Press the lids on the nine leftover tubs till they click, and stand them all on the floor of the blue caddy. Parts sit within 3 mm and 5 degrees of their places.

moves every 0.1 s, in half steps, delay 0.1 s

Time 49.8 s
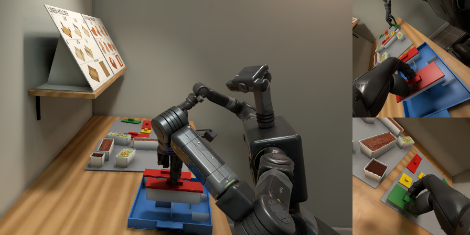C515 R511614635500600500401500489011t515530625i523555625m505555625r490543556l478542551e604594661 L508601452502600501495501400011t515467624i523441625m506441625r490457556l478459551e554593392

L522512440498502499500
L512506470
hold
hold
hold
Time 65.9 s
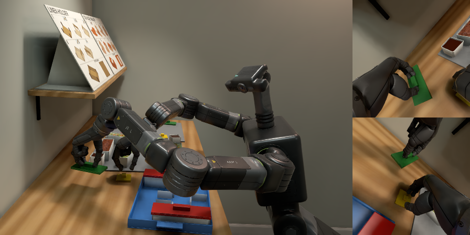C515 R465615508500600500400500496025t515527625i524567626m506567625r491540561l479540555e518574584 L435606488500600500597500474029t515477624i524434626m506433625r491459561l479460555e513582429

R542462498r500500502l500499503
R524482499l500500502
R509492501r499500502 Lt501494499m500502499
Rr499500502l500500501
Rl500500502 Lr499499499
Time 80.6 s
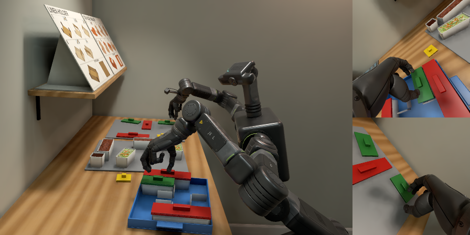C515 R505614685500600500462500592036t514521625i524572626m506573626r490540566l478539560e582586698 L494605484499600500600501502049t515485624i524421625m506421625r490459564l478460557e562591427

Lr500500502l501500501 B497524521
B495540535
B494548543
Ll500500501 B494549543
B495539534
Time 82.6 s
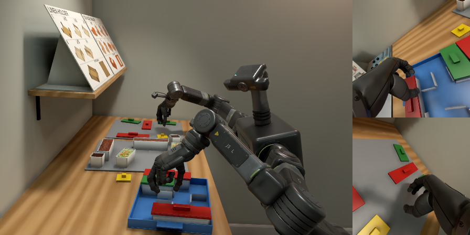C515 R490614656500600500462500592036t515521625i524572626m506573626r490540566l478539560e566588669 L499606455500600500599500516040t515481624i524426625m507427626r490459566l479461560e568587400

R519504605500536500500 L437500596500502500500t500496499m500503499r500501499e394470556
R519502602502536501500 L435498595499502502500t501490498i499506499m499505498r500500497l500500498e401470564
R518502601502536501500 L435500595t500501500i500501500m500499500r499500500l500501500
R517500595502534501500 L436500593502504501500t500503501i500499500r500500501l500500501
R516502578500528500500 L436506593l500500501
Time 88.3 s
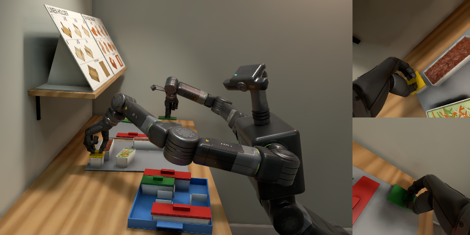C515 R496614694500600499506501600012t515533625i524559626m507560625r490541560l479540554e570590670 L432612531499600500599501490012t515467624i524440625m506441625r490459560l479460555e511581472

Lt500495499m500504500
L501524499m500504499r500500499l500500499
Rt502508498r500501499l500501499 L501506499
L501480499r500499499e502482510
L501450499e507466517
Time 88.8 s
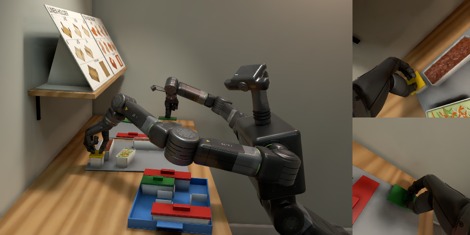C515 R496614694500600499506501600012t515533625i524559626m507560625r490541559l479540554e570590670 L432612531500600501599500490012t515467624i523439625m506440625r490459560l478460554e511581473

R506492500 L504424498i500502500m500503499
L507420498500500503500t500495499
L507446498l500500501
L503476497r500500501
hold
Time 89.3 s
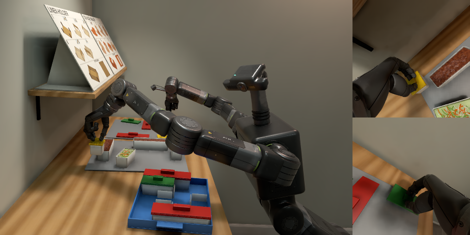C515 R496614695499600499506501600012t515533625i524559626m507560625r490542559l479541553e571590670 L432598531500600500599500489012t515467624i524440626m506441625r490458559l478460554e512573477

hold
hold
hold
hold
L504496495
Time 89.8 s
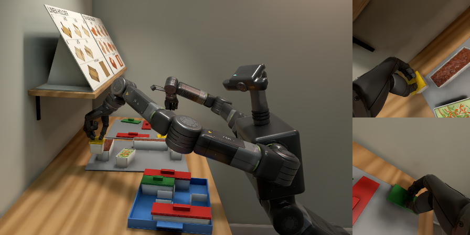C515 R496614694500600499506501600012t515533625i524559626m507560625r490542559l479541553e570590670 L432598531500600500599500490012t515467625i524440626m506441625r490458560l478459555e512573477

hold
hold
hold
L519496482
L539492465
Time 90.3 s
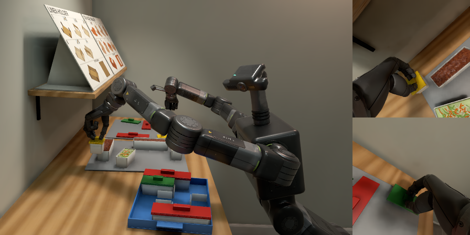C515 R496614695500600499506501600012t515533625i524559626m507560625r490542559l479541553e570590670 L432597530500600500599500490012t515467625i524440626m506441625r490458560l478459555e512573476

L560490444500502500500
L576488431500504500500t501494498e520500395
L583488424e529502392
L586488424501504498500i500503499r500500499l501500499e536502396
L586492424
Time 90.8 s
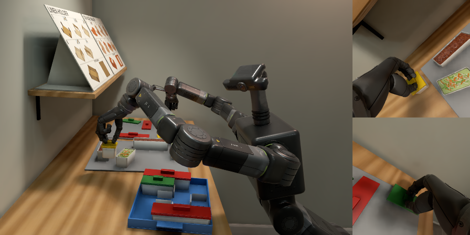C515 R496614694500600499506501600012t515533625i524559626m507560625r490542559l479541553e570590670 L449595515499600500599501488012t516467624i524440626m506441625r490458560l478459555e516573453

L586494421500504497500
L584494422
L586494424500504497500
L586496424
L587496422e567510423
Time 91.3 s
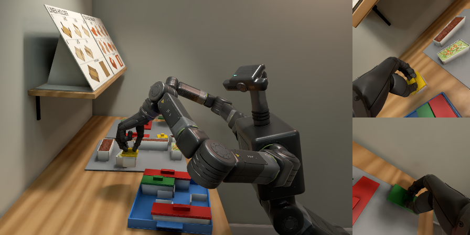C515 R496614694500600499506501600012t515533625i524559626m507560625r490542559l479541553e570590670 L470594496499600500599501485012t516467624i524440625m506441625r490458559l479460554e528576429

L584498422498504499500e571512429
L584496422e576516431
L584502422500504497500e582522434
L580502427
L564514442
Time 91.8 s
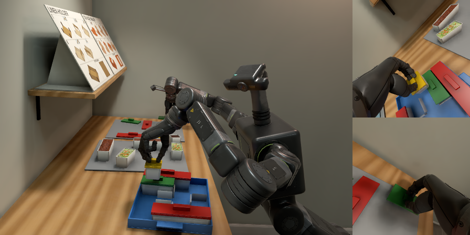C515 R496614694500600499506501600012t515533625i524559626m507560625r490542559l479541553e570590670 L492595476499600500598501483012t516467624i524440625m506441625r490458559l479460554e548580410

L546522460
L523516480501502499500
L509506492t500496499i499502499
hold
Lr500500501l500500501
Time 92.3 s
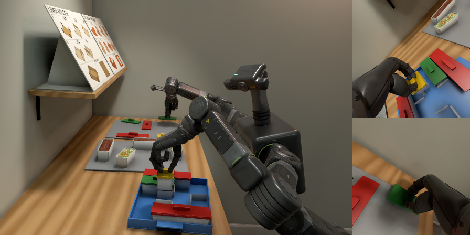C515 R496614694500600499506501600012t515533625i524559626m507560625r490542559l479541553e570589670 L499598469500600501598500482012t516467624i524440625m506441625r490458559l479460554e560584403

hold
L503506500500502500500
L503522503497506500500
L503540505
L503550503500502500500
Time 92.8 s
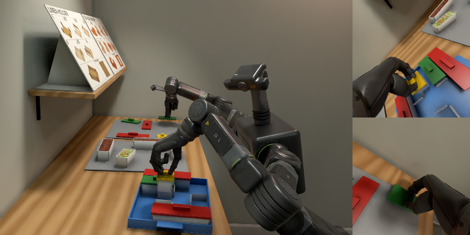C515 R496614694500600499506501600012t515533625i524559626m507560625r490542559l479541553e570589670 L500602470500600499598500479012t516467624i524440625m506441625r490458560l478460555e560585403

L503548500
L503538497
L501524499
L501516498
L501510498
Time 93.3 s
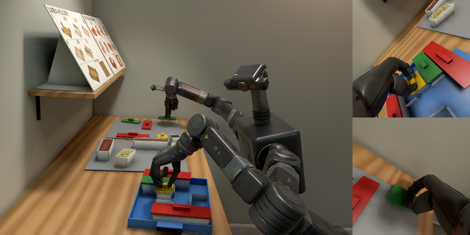C515 R496614694500600499506501600012t515533625i524559626m507560625r490542559l479541553e570590670 L500612470500600500598500479012t516467624i524440625m506441625r490458560l478460555e563589401

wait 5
L501500499t499495499
hold
hold
R499480480500494500500t502513496i499493498m499495498 Lt500498500i500501500m500501500
R495460461500486500500t503519493i498490496m499491496 L501498499t501500500i500499500m500500501
R489446431501476501500t503522492i498489496m499490495r499501499l500500499 Lt500501500m500499500
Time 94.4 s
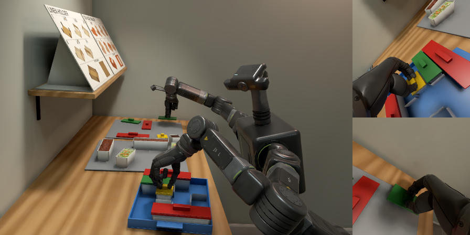C515 R496613693500600499505501600012t515533625i525559626m506560625r490542559l479541553e570589670 L500613470500600500598500479012t515468624i524440625m506441625r490458560l478460555e563589401

R487448412501470499500r499501498l500501498 L501498499t500502500i500498500m500498500
R483464395501466499500 L501496499i500497500m500497499
R482486388500464500500i497489496m500491496r500501498 L501492499t500503500i500497500m500497500
R481498382499462501500 L501472499t500508500i500492500m500490500r500500502l500500502
R481498382497462500500e480486490 L495454493t500508500i500492500m500490500l501501503
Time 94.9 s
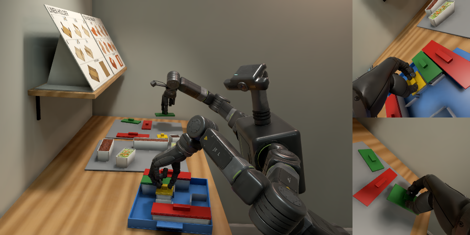C515 R492604671500600501479499598011t515534624i525559626m506560625r490543557l478542551e566587668 L499612470500600500598500479018t516470625i524437625m506438625r490458560l478460555e563589401

R481498382498464499500e472476486 L473452471500496500500i500493500l501502503
R480496384500464500500e464478484 L450466445500490500500r500500502l500501503e499490501
R480498384500466500500e459482483 L432486426500486500500l500500502
R481498382498466499500 L424492420500484503500r500500502
R483498383498466499500 L422500416500484500500
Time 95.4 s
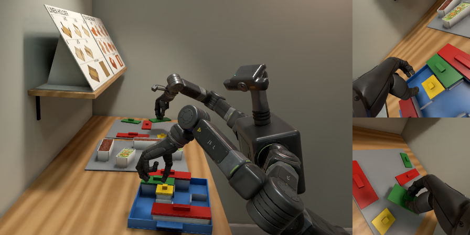C515 R486604641500600501449499586011t515534624i524559626m507560625r490543556l478542551e558582665 L490603461500600500599500484035t515478625i524428625m506428625r490458564l478461559e561587402

R481496382497466500500 L422500416500484500500r500501501
R480498384499468502500 L421500417499484502500r500501501
R481498382500470500500e444468458 L423500421500484503500
R481498385500472500500e446456450 L438500434499486502500r500501501
R483496386499472502500e450458448 L456500450499490502500
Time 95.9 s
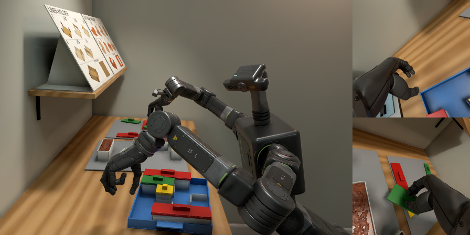C515 R481604611500600501426500567011t515534624i524559626m507560625r490543556l478542551e543576656 L469604440501600501600499498036t515478625i524428625m506428625r490459565l479461559e556588404

R483496386497472500500e445468441 L477498475499494502500
R482498388498472499500
R481498385500474500500
R481498385499474502500
R481498385499474502500e450484424
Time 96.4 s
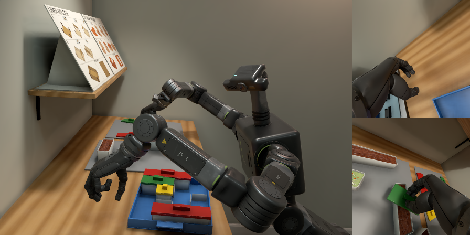C515 R476604581500600501412500548011t515534624i524559626m507560625r490543556l478542551e529568641 L463604433501600500600499503036t515478625i524428625m506428625r490460566l479461559e554588406

R480498386499476502500e455482421
R481498385499478502500
R481500385499478502500
R482498388500478500500
R482496388499480501500
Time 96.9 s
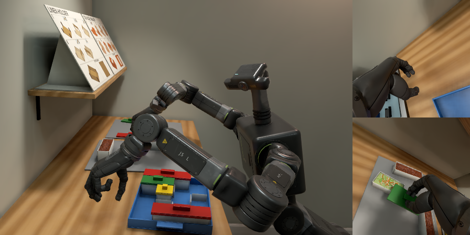C515 R470604551500600501404500528011t515534624i524559626m507560625r490543556l478542551e517565619 L463604433500600500600500504036t515478625i524428625m506428625r490460566l479461559e554587406

R483496386499480502500t502521492e474496405
R483498386499480502500e482498402
R480498386499482502500e488500399
R480502389499484502500e489516400
R484526400499486502500
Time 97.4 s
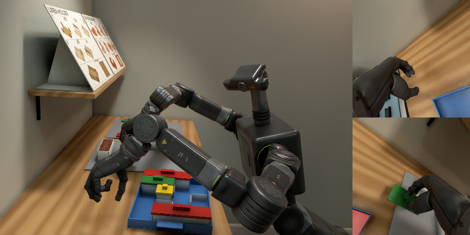C515 R465604521500600501401500511011t515534624i524559626m507560625r490543556l478542551e512564594 L463604433500600500600500503036t515478625i524428625m506428625r490460566l479461559e554587406

R486554416499488502500
R487574436499490502500
R491578452
R495562472499496502500
R499542489
